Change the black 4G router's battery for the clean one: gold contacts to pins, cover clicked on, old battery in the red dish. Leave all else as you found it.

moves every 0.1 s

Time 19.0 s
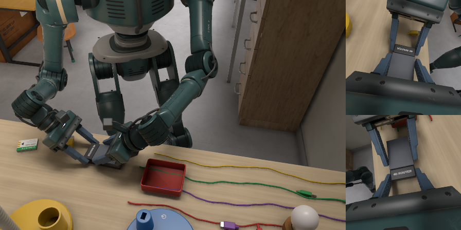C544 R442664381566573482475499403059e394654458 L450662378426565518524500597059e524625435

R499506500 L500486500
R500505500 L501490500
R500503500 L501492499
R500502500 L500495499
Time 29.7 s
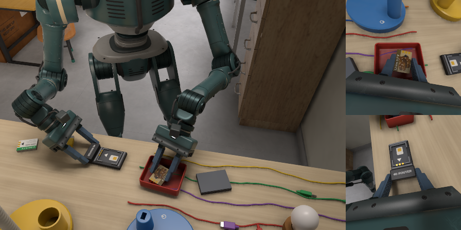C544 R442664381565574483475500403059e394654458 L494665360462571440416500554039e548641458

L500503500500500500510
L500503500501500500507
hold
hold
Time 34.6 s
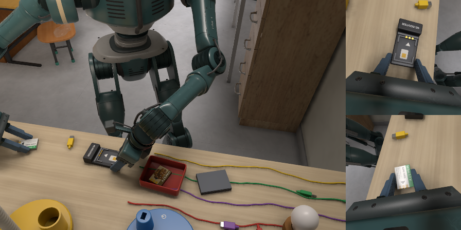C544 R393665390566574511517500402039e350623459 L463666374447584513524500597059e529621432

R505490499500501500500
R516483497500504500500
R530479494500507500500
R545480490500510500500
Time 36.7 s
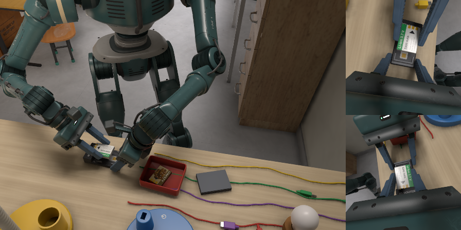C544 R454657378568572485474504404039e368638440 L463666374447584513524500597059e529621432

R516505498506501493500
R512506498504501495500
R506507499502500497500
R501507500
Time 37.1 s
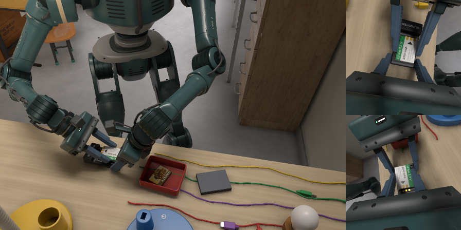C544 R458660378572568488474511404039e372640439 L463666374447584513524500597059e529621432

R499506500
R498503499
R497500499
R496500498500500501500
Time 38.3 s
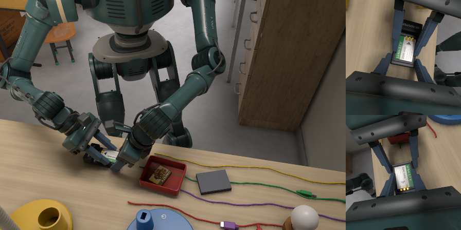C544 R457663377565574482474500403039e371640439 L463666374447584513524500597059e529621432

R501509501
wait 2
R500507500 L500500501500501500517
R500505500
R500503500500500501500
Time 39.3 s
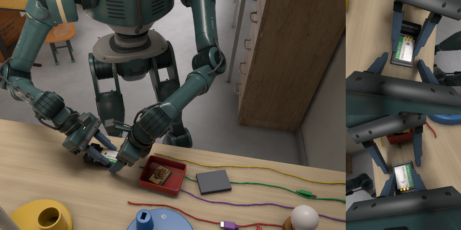C544 R457663377565574482473500404042e371640439 L463665374448584513525500597076e529621432

R500500500 L509478498501498501500
R499496501 L522475496501496503500
R496491501500500500522 L536476493501494504500
R484484504 L548481490501492506500
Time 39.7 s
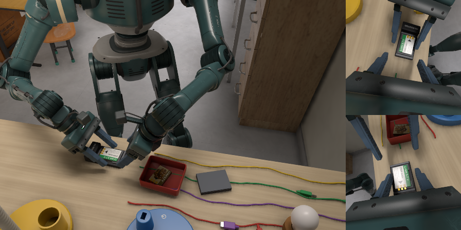C544 R456661377565574482474500404063e371640439 L472655373444582511519500598076e538619433

R470481508 L555485487501491506500e531502511
R458482511 L558491487501491507500
R454487513 L558494487501491507500
R463492510 L559497487501490507500
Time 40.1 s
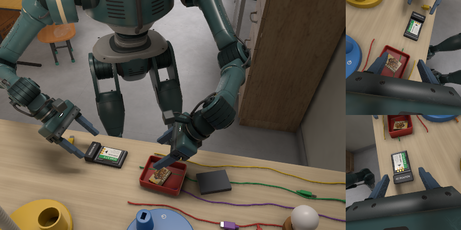C544 R441654382565574482474500404076e358631447 L496650367435576504506500600076e550619437

R477495506 L559498486500490506500
R489498503 L560501486500490506500
L559503486499491506500
L555506487499491506500
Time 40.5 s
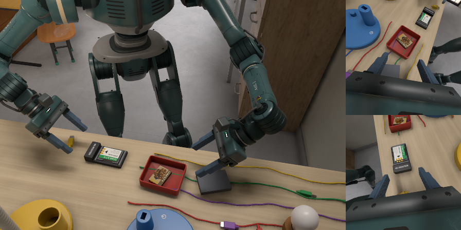C544 R435652384565574482474500403076e354628452 L521650361428569494491500600076e559617440

L549508488499492506500
L535508492500494504500
L521505495500496502500
L508502498
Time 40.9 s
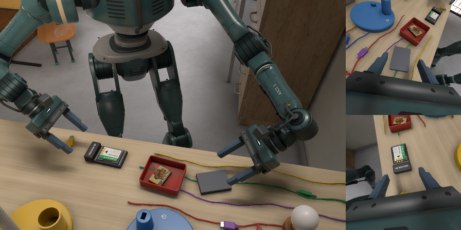C544 R435652384565574482474500403076e354628452 L537653358424564486482500598076e561612438

L502501499
hold
hold
R503503500 L497504499
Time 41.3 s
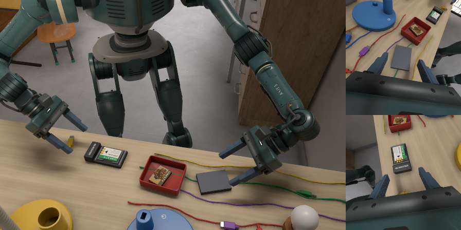C544 R435652384565574482474500403076e354628451 L537653358425564486482500598076e561612438

R508507500501500501500 L493509499
R512513500 L488516498
R514516500500499501500 L484521498
R513517499 L485520498
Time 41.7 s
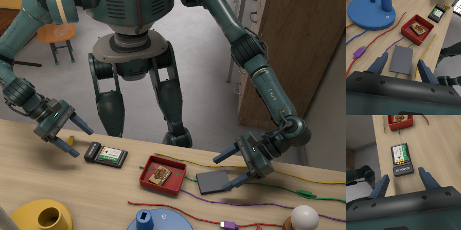C544 R439657384564575483474500403076e357631450 L533659357425564486482500598076e558614437

R510517499 L489517498
R507515499 L493512499
R505512499 L496508499
R503508499
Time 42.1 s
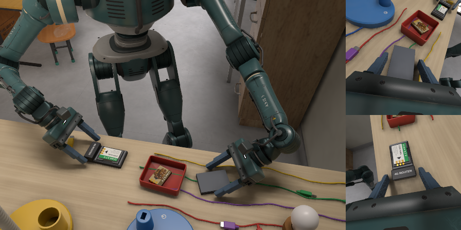C544 R443663383564575483475500403076e360634449 L530665357425564486482500598076e554615436

R501505500
hold
hold
R500500500500500500469 L500500500500500500469
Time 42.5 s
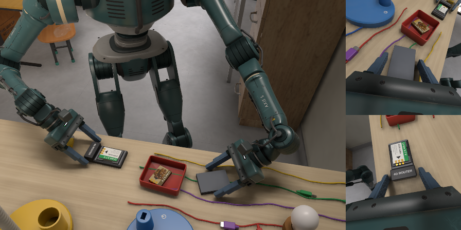C544 R443665383564575483475500403076e360634449 L529665356425564486482500598076e554615436

hold
hold
hold
hold
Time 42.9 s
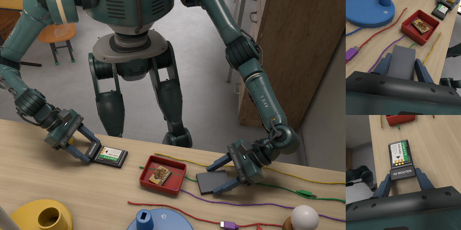C544 R443665383564575483475500403059e360634449 L529665356425564486482500598059e554615436

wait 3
L499495501500501500500
L496488502500502500500
L487477505500504500500
L475469508500506500500
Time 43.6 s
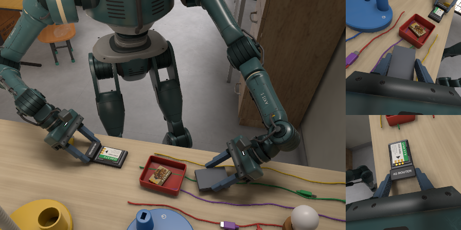C544 R443665383564575483475500403059e360634449 L527660357424564488485500599059e556615437

L462467512500508500500e500509506
L452470515500510500500
L445478518500511500500
L442486518500510500500
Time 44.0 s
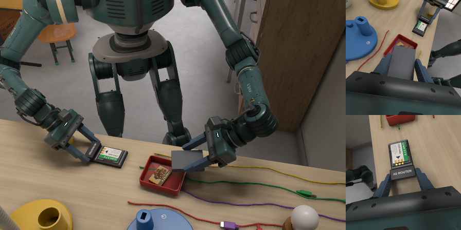C544 R443665383564575483475500403059e361634449 L508648363424565498498500600059e555619439

L440495519500510501500
L441502518500511501500
L442510518500511501500
L445517517500510500500
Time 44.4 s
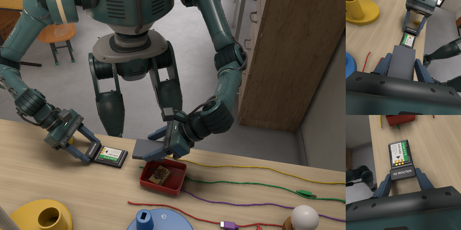C544 R443665383564575483475500403059e361634449 L483648371424565510513500599059e545622437

L456521514500508500500
L468521510500507500500
L482515505
L492507502
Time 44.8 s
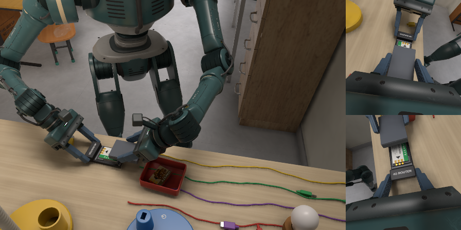C544 R443665383564575483475500403059e361634449 L468656376426565518523500597059e536624436

L499502501500500500500
hold
hold
hold
L496500501499500501500
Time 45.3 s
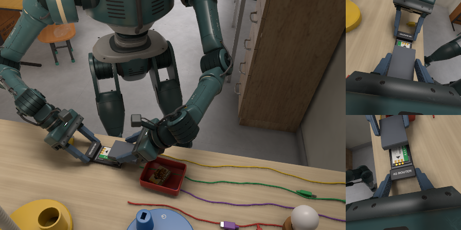C544 R443665383564575483475500403059e361634449 L468657376426565518523500597059e536624436

L491501502498501502500
L485502503498501503500
L482502504497501503500e490509505
L482503505497500504500e491510506
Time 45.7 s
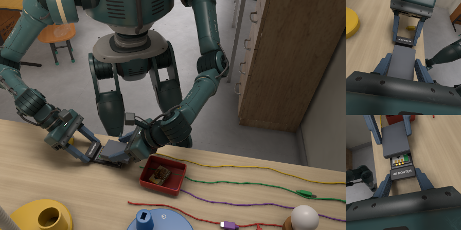C544 R443665383564575483475500403059e361634449 L461658377423562517525505597059e533627437

L483503505497500504500
L488505503
L493506501499501501500
L498506501
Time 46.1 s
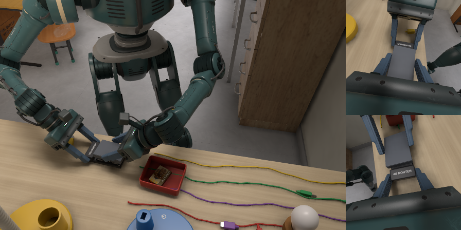C544 R443665383564575483475500403059e361634449 L457660378421560516525508597059e531629438

L499505500
L499503499
L497501499
L497500498
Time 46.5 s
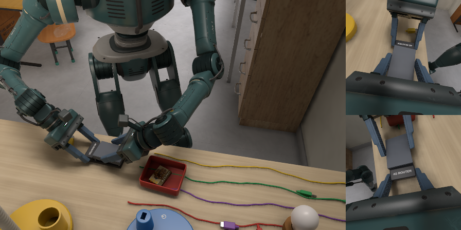C544 R443665383564575483475500403059e361634450 L456661378422560516525508596059e530629438

L497500498501499499500
L497501498502499498500
L498502499503500496500
L498504499503500496500
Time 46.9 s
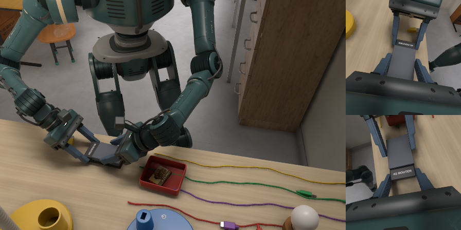C544 R443665383564575483474500403059e360634450 L456662378424563518525503597059e528627437

L498505499503500496500
L499506500502500497500
L499508500500500498500
L500512500
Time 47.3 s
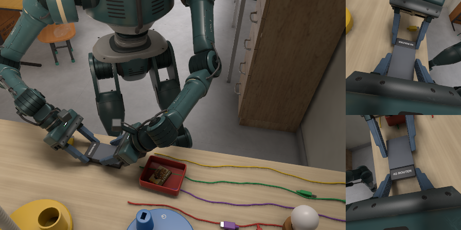C544 R442665383564575483474500403059e360634450 L456662378426564519525500597059e527625435

L500515501499499498500
L500518501499499497500
L500520501
L500520501499499497500
L500521501
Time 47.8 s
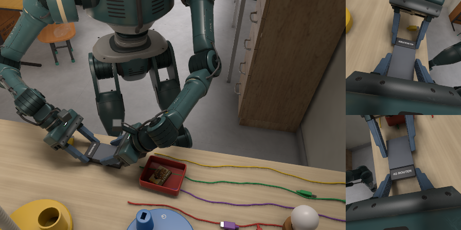C544 R442665383564575483474500404059e361634450 L456663378426564519525500597059e527625435

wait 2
L500517501
L500513501
L500507501
L500502501
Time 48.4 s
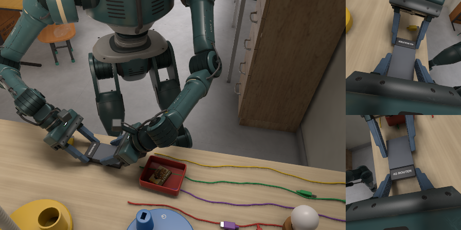C544 R442665383564575483474500403059e360634450 L456663378426565519525500597059e527625435

L500499501
L500497500
L500497500
hold
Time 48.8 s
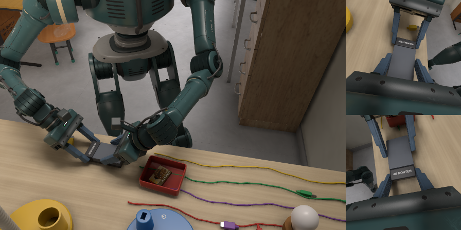C544 R443664383565574483475500403059e360634450 L456662378427566518525500597059e528626435

hold
L499499500
hold
L499500500
R501502500501500501521 L499500500500500499521
L499501500
R500500500 L500502500
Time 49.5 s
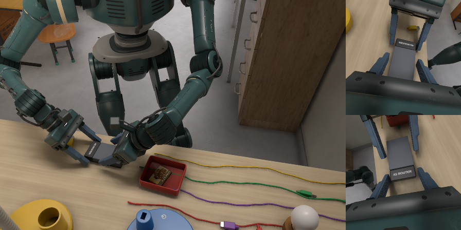C544 R443665383565574484475501403075e361634450 L456662378428567519525500597074e528625435

L501502500
R499496500 L501499500
R499489500 L502491500
R497482500 L504483499
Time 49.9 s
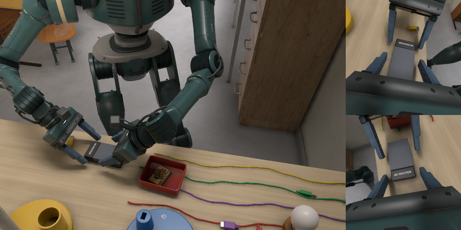C544 R443661383565575484475501403080e360634449 L456660378428567518524500597080e528625435

R490475502 L511475497
R483470504 L518470496
R478469505 L523469495e514492496
R477471506 L524471494e512492496
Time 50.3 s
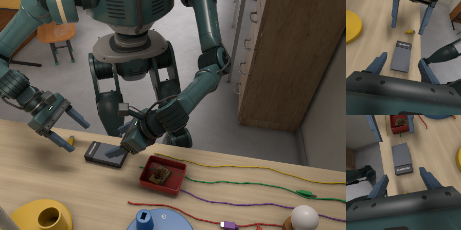C544 R435649385564575484475500403080e355628450 L464647376428567518524500597080e534622434

R483479505 L518479495
R490488502 L510488497
R496495500 L504496499
L502499500
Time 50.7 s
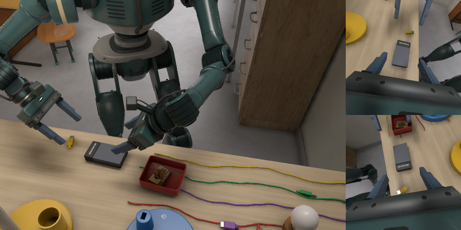C544 R431644386564575484475501403080e352625451 L468643375428567518524500597080e536620433

hold
hold
hold
hold
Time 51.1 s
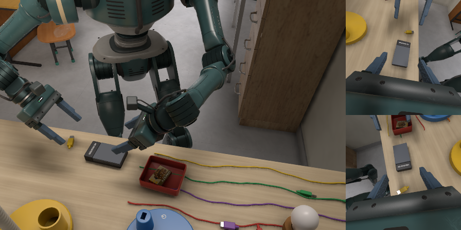C544 R431644386564575484475501403080e352625451 L468642375428567518524500597080e537620433

hold
hold
hold
hold
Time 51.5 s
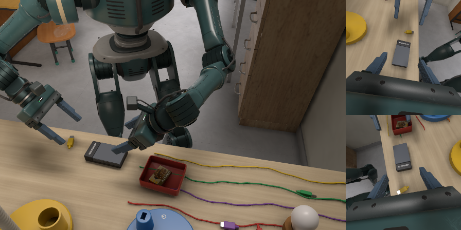C544 R431645386564575484475501403080e352625451 L468643375428567518524500597080e537620433

done
